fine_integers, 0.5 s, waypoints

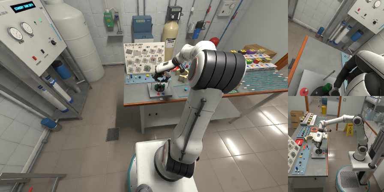R 603 -57 125, 3 0 -100, 36 93 1, 0, tips 25 52 154, 26 81 156, 9 64 89, -14 61 79, -31 59 72. Base. Camera 18 147 671, 63 -7 -77, -11 -99 0
60318,-5748,12492,5718,30628,28,0,2459,5196,15386,2622,8067,15634,933,6401,8890,-1404,6129,7947,-3124,5949,7208,0,0,0

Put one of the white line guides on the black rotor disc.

58009,-4838,8958,5574,30879,60,82,2542,5706,15204,2681,7595,15411,935,6404,8880,-1420,6162,7914,-3037,5857,7266,4,-39,2
